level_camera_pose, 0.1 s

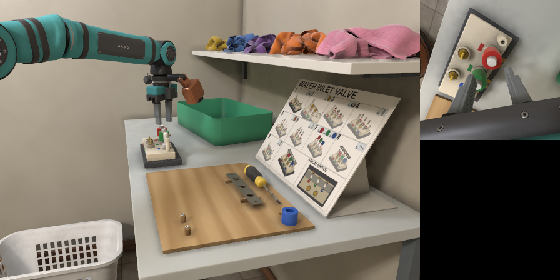R -163 251 1114, 0 100 0, 53 0 85, 45. Camera 376, 0 28 96, 100 1 0
R459563528500600500553500585045

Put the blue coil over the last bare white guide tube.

R468558515500600500541500591045
